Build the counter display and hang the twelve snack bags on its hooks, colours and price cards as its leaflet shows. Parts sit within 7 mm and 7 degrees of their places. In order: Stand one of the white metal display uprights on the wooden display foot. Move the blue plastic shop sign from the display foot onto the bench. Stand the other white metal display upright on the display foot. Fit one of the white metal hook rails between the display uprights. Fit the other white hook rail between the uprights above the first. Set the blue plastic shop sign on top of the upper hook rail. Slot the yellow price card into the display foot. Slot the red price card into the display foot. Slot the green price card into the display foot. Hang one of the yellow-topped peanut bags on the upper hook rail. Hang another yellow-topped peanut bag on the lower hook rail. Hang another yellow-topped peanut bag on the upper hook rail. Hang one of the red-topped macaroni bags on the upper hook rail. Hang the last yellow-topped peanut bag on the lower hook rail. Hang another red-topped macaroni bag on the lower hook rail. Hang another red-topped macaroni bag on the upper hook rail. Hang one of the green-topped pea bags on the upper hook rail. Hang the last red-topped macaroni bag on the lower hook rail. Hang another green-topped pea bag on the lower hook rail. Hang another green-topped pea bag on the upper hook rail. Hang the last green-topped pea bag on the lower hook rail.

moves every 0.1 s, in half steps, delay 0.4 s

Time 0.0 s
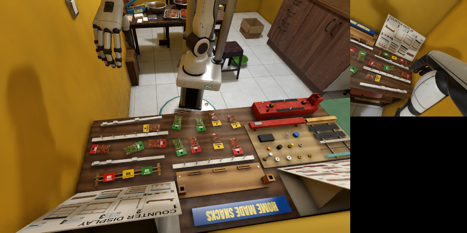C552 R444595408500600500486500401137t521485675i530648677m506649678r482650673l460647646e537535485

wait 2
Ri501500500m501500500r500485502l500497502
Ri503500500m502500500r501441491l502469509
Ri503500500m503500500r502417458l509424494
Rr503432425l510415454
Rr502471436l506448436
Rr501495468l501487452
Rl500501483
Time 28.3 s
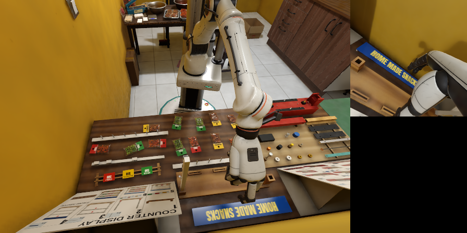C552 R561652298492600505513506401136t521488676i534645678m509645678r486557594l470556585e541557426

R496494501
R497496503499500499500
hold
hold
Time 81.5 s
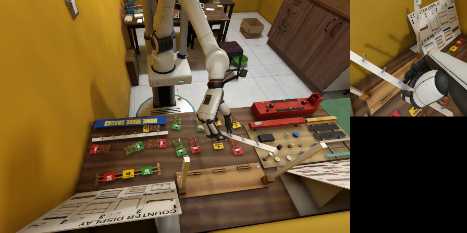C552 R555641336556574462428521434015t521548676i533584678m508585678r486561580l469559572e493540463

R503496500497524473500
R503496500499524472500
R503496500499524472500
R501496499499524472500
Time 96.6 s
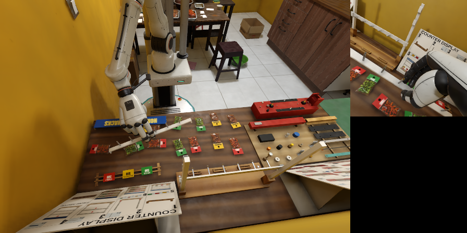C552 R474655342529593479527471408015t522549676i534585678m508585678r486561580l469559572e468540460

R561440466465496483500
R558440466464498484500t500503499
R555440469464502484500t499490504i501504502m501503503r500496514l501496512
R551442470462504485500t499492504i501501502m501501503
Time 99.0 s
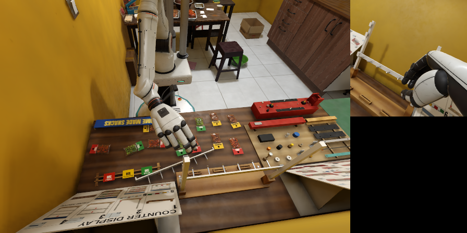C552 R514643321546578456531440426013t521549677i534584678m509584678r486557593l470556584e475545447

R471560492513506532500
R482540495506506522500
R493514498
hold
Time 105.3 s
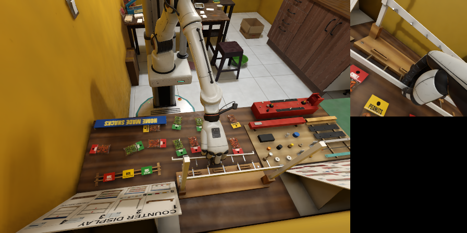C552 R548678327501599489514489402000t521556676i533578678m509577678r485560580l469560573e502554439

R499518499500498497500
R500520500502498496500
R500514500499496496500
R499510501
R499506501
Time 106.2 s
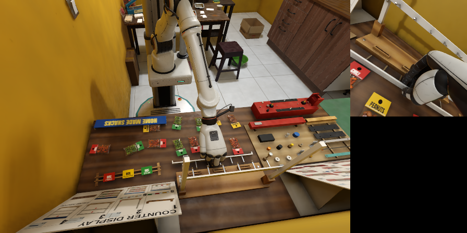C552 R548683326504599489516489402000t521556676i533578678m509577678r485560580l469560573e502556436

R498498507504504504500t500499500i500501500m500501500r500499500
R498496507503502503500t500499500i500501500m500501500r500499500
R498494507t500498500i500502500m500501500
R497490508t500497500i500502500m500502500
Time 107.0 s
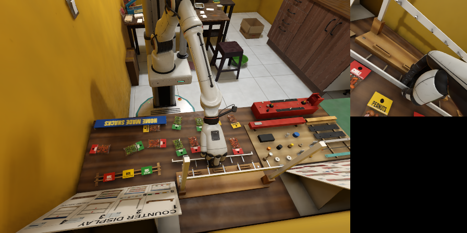C552 R548682328501600492513492401005t521554676i534580678m509579678r486560580l469560572e503556437

R496494517m500502500l501498507
R496494517r500499506l501499506
R496496517503500500500r500500503l501498504
R496496517r500500503l501500502
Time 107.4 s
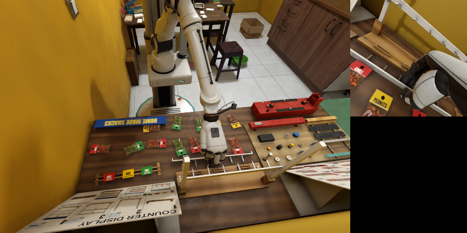C552 R548681330501600492513492401026t521543676i534590678m509591678r486559584l469558576e502554439

R496500520
R496500520
R498498515
R498498513503500500500
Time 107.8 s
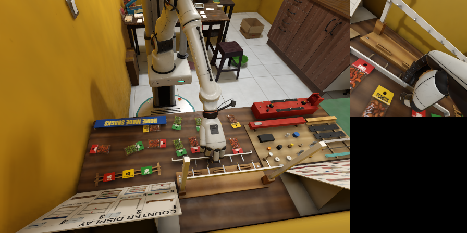C552 R547679333501600492513492401032t521540676i534593678m509593678r486557592l470555584e501552441

R498496504506500500500
R497494494506500500500i500499500
R498496483506500500500
R501498477
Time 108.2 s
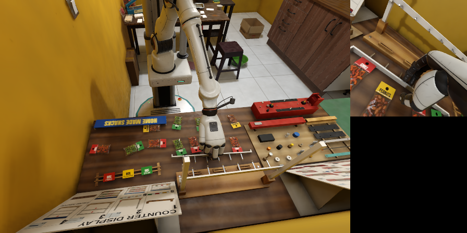C552 R547679337501600493513492401032t521540676i534594678m509593678r486557594l470556584e501551443

R501498486503500500500
hold
hold
hold
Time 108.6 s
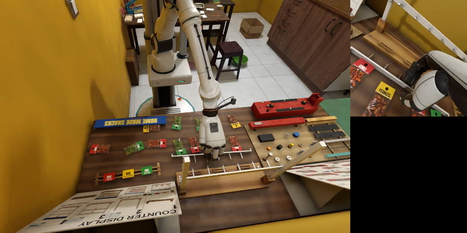C552 R547679336500600497513497401032t521540676i534593678m509593678r486557594l470556584e501551442

R500504500494502503500t500502500i500497500m500498500
R500508500488504505500t500504500i500495500m500496500
R503510500488504505500i500495500m500496500
R501508499491502502500t500503500i500495500m500496500
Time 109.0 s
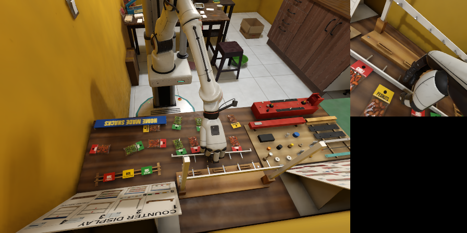C552 R547679334500600498513498401032t521540676i534593678m509593678r486557594l470556584e501552441

R499508501496500501500t500503500i500495500m500496500
Rt500503500i500494500m500496500
Rt500503500i500494500m500496500
Rt500503500i500494499m500496500
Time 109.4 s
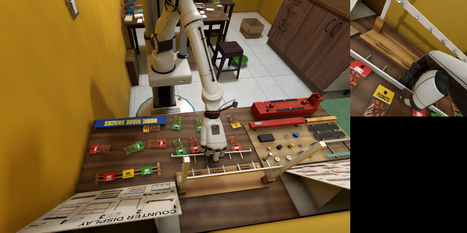C552 R547681333497600492511492401024t521543676i534588678m509590678r486557594l470556584e503553441

Rt500504500i500494499m500496500
Ri500499500m500496500
R499498501t500504500m500496500
Rt500504500m500495500
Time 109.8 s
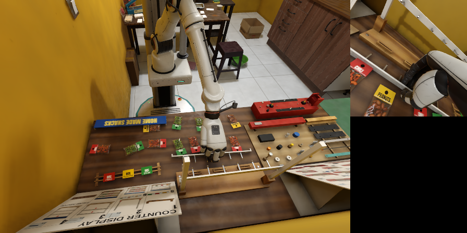C552 R547682333497599490511491401015t521547676i534581678m509585678r486557594l470556584e503553440

Rt500504500m500495500
Rt500504500m500495500
R499496499t500502499i499498499m500499499
R499494499t500507498i499496499m500498498r500500497l500500498
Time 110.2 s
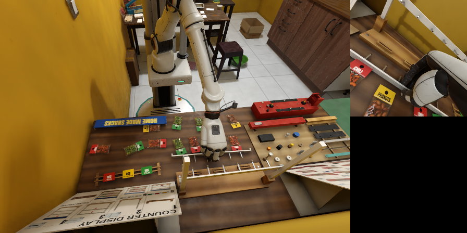C552 R547682333497599490511491401007t522551676i534578678m509580678r486557594l470556584e503553440

R497494497494502500500t501512496i499494498m499496497r500500496l501500496
R497494500489502499500m499495497r500500496
R499494501483500499500t501512496i499494498m499494497r500500496l501501496
R500496503480500499500r500500496l501501496
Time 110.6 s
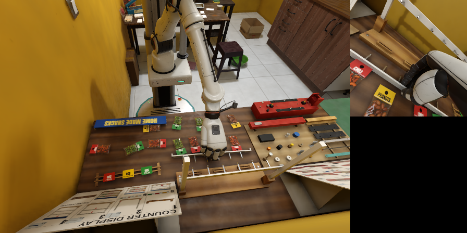C552 R547682333497599490511491401003t522553677i534578678m509577679r486557594l470556584e503553440

R501498501480502499500r500501496
R500498500477502499500r500501496l500501497
R500498500473502497500
R501500499470502497500r499501496l500501497
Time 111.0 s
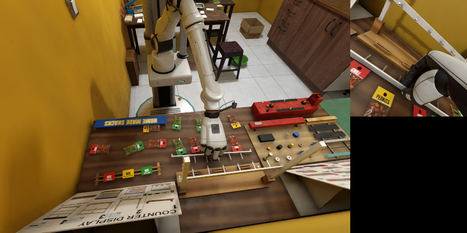C552 R547681332497599485510485402001t521554676i534577678m508577677r486557590l470556581e504553441

R501502499468502497500
R500504500469500499500r499501497l500501497
R501504501472500499500
R500504500477502499500r500502498l500501499
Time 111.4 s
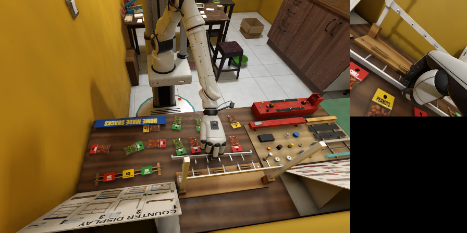C552 R548680331498594466509466406001t521554676i534576678m508577677r486558584l470558576e505553442

R497504500486502499500
R497502500
Rr500502499
R499500501
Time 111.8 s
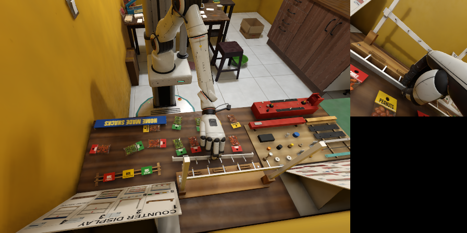C552 R549680330500585448508448415001t521554676i534576678m508577677r486558581l469559573e510558438

hold
hold
R496500504514500501500t501507498i499497499m500497499
R495500507528500501500t500501500i500499500m500499500
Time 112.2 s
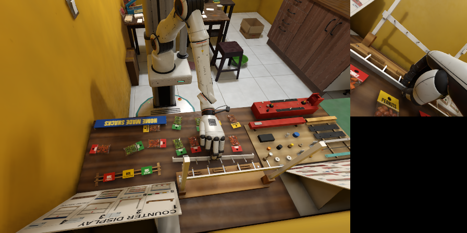C552 R549681329500580441506441420001t521555676i534576678m508577677r486560579l469559572e512560437

R497498511533498500500t500499500i500500499m500501500
R498496513528498499500t500497500i500500499m500501499
R497496514523500498500t500497500i500501499m500501499
R497494514520500498500t500496500i500502500m500502499
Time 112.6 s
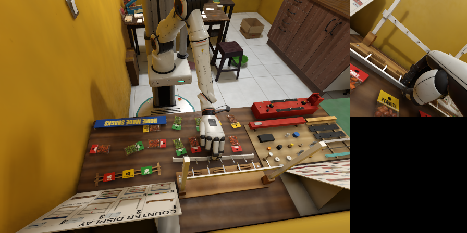C552 R549681329500583444506444417001t521555676i534577678m508577678r486561579l469559572e511559438

R497494514517500498500t500490501i500508500m500508500r500498503l501498503
R497494514516500496500t500483501i500513501m500514500r500498505l500498505
R497492514514500498500t500482501m500513500r500496506l501497508
R497494511514500501500t500485500m500506500r500498508
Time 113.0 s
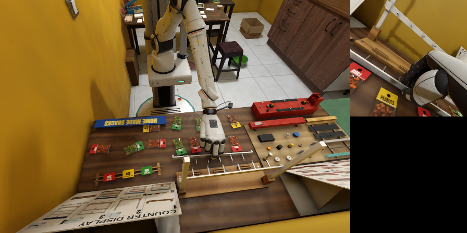C552 R549682332500593463507463407004t521554676i534579678m509580678r486561579l469559572e507554441

R498496510514500501500t500490500r500499505l500500504
R497494506514500501500m500499500r500500503l500500502
R496490498514500501500t500501500r500500503l500500502
R499486493514500501500t500507500i499500499l501500502
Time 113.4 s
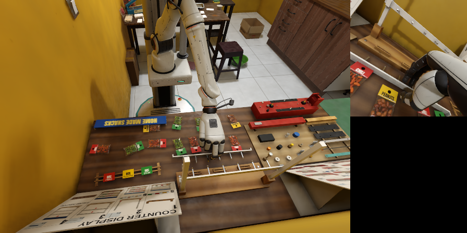C552 R548681336501597474506474404031t521540676i534591678m509593677r486558584l469557578e504551444

R501488486514500501500t500508500r500500503l501500502
R500492479514500501500r500500502
R500496479514500501500t500503500
R501496489
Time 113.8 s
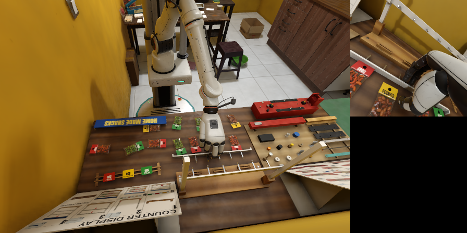C552 R548680337501599485507485401041t521531676i534593679m509594677r486557590l469556582e503551444

hold
hold
hold
R499500501499498499500t500502500i500498500m500498500
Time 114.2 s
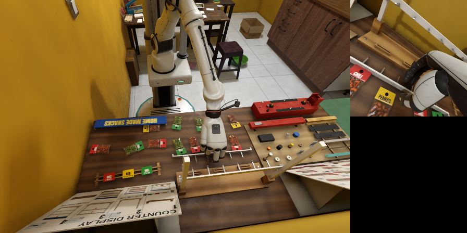C552 R548679333500600496506496400033t521539676i533593678m509594677r486557593l470556584e503553441

R499502501t500503500i500497500m500496500
R497504503497496500500t500503500i500497500
R497508503494496500500t500503500i500497500m500496500
R496508504494496500500t500503500i500497500m500496500
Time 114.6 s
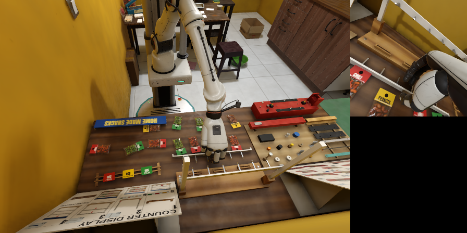C552 R548679333500600497507497400033t522540676i533593678m509594677r486557593l470556584e503553441

R498508504496494498500t500503500i500496500m500496500
R497506503496496498500t499503500i500496500m500496500
R497506503496496498500t499503500i500496500m500496500
Rt500503500i500496500m500496500
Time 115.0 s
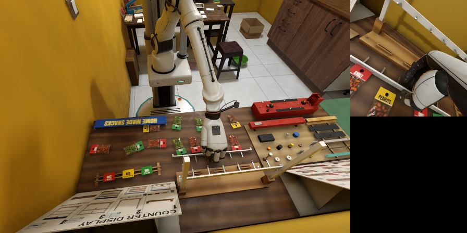C552 R548680333500600495509495401025t522543676i533590678m509589677r486557593l470556584e503553440

R500500503t500503500i500496500m500496500
Rt500503500i500496500m500496500
Rt500503500i500496500m500496500
Rt500503500i500496500m500496500
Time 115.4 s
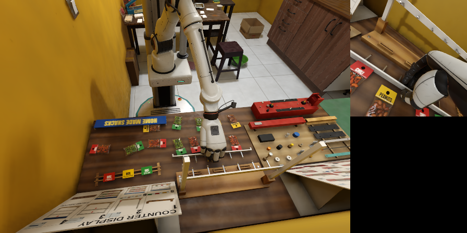C552 R548682333501600492513491401016t521547676i533585678m509584678r486557593l470556584e502553440

Rt500504500i500496500m500496500
R499492501i500495500m500495500
R497484503t500499500i500499500m501500500
R497472506t501505498i499498499m500498498r500500499
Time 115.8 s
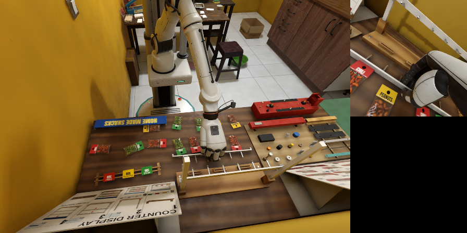C552 R548683333501600491513491401009t521550676i533580678m509580678r486557593l470556584e502553440

R498464507t501512496i499497498m500496497r500500496l500500496
R497460511t501515495i499494497m499493497l501500496
R497460514t501510497i499495498r500500496l501501496
R497472511t499494502i501501501m500501502r500500504l500499504
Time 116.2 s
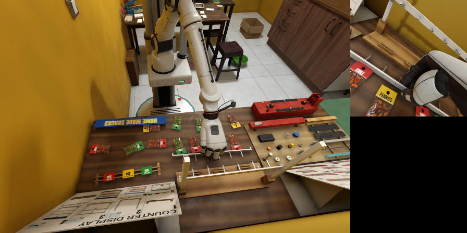C552 R548681334501600491513491401004t521551677i534576678m509576678r486557593l470556584e502553441

Rt499497503i501500502
hold
Rt500503501
Rt500502500
